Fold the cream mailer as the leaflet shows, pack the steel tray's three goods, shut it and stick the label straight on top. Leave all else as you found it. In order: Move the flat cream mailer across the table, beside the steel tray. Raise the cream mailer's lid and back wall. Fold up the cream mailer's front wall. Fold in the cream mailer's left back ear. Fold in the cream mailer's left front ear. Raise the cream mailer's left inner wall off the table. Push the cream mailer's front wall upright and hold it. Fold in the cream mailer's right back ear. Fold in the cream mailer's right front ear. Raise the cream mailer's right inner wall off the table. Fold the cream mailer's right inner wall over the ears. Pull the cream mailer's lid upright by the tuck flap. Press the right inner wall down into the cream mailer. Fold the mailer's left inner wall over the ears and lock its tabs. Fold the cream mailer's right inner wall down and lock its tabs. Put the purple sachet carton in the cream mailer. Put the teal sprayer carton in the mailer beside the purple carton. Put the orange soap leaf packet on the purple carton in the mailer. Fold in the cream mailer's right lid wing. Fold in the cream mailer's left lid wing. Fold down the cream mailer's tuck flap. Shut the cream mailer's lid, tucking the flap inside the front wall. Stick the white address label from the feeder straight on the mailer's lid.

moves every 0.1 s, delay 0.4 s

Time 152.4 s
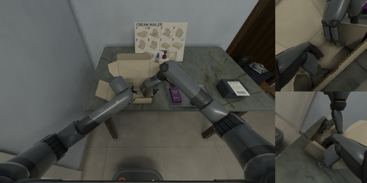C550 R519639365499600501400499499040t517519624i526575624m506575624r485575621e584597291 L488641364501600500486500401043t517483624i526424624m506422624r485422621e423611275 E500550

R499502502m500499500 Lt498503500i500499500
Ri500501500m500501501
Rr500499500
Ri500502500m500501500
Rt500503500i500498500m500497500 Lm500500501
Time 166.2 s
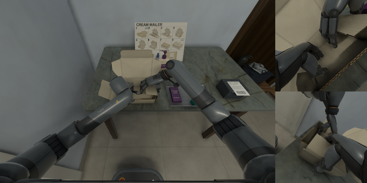C550 R519636367484599500401484499086t517495623i529601624m506594624r483598620e585598289 L488641364501600500486501401041t518482623i526424624m506423624r485422621e423611275 E500550

R501494501500500506500t500505501i500499500
R501494501499500506500t500506501
R501494501499500506500t499505501
R501494501500500506500t499505501
R500497501500500504500t499506501
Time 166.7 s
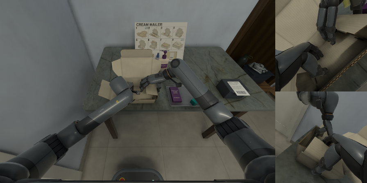C550 R518631366471596500404471499086t518493623i528595625m506595624r483595621e586599287 L488641364501600500486501401041t518482623i526424624m506423624r485422621e423611275 E500550

hold
Rt500506501
Rt500506501
Rt500506501
Rt500506501
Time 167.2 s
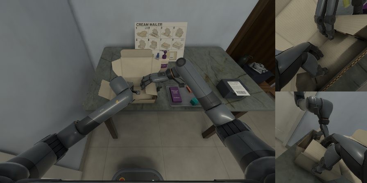C550 R519628366462593500407462499083t517496623i528595625m506595624r483595621e587600286 L488641364501600500486501401041t518482623i526424624m506423624r485422621e423611275 E500550

Rt500506501
hold
hold
Rt500505500
R500500501
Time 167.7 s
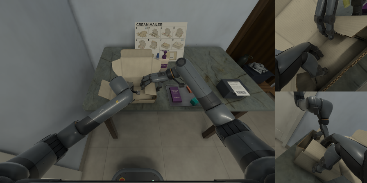C550 R519628366462593500407462499081t517498624i528595625m506595624r483595621e587600286 L488641364501600500486501401041t518482623i526424624m506423624r485422621e423611275 E500550

R500497502500500502500
R501495503500500504500
R501494502500500506500
R501494502499500506500
Rt500503500
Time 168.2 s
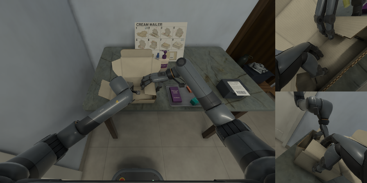C550 R519628366462593500407462499079t517499624i528595625m506595624r483595621e587600286 L488641364501600500486501401041t518482623i526424624m506423624r485422621e423611274 E500550

R500500501500500501500
hold
hold
R501501502500500502500i500496500m500496500r500496500
R503501502500500504500t500501500i499490500m500490500r501490500
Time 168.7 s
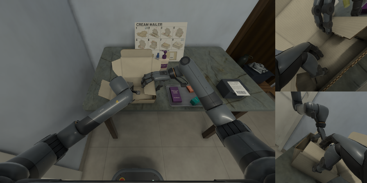C550 R519625366455589499411455499079t517499623i528595625m506595624r483595621e587600286 L488641364501600500486501401041t518482623i526424624m506423624r485422621e423611274 E500550

R504501501499500505500i499488500m500488500r501488500
R505502501499500505500i499488500m500488500r501488500
R505502501500500506500t500507501i500500501m500501500r500497500
R504502501500500507500t501517501i500498500m500502500
R504502501499500507500t501517501i500498500m500502500
